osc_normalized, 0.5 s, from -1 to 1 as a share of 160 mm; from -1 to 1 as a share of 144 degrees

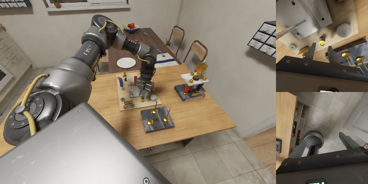R 527 -352 265, 0 0 -100, 0 -100 0, 110. L 491 334 73, -17 -3 -98, 12 -99 0, 40. Base. Head 41 48. Camera 110 52 632, 51 44 -74, 65 -76 0

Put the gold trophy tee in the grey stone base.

[0.000, 0.000, 0.000, 0.000, 0.000, 0.000, -1.00, -0.001, 0.005, -0.135, 0.000, 0.000, 0.000, 0.27, 0.000, 0.000, 0.000, 0.000, 0.000]
